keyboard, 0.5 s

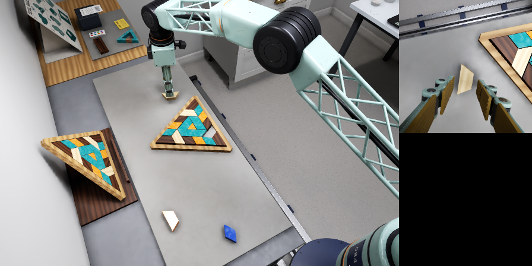R -144 847 852, 0 100 0, 13 0 -99, 50. Base. Camera 926, -1 81 58, 100 1 0

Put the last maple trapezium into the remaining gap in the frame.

> d3 f22
